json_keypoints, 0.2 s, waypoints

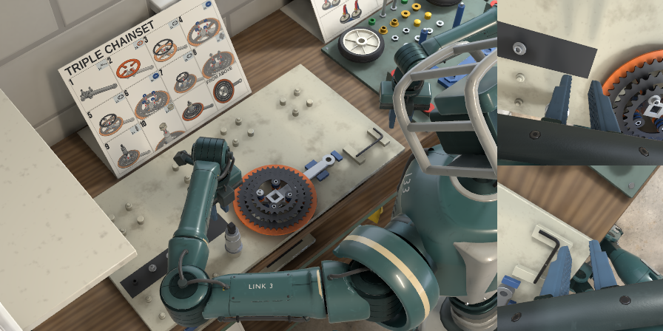R 331 -253 77, 0 -1 -100, -76 -65 0, 23. L 463 214 80, 0 0 -100, -6 -100 0, 22. Base. Camera -178 693 1347, 43 -39 -81, -71 -70 -4
{"right": {"points": [330.7, -251.8, 196.7, 347.1, -238.7, 76.6, 314.4, -266.4, 76.7]}, "left": {"points": [463.4, 213.7, 200.1, 462.0, 193.2, 80.1, 464.4, 234.9, 80.2]}, "base": [0.0, 0.0, 0.000]}

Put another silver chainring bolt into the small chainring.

{"right": {"points": [330.7, -251.8, 196.7, 347.1, -238.8, 76.6, 314.4, -266.4, 76.7]}, "left": {"points": [472.2, 267.7, 193.7, 479.9, 249.4, 73.5, 464.2, 288.0, 73.9]}, "base": [-0.1, 0.2, 0.000]}
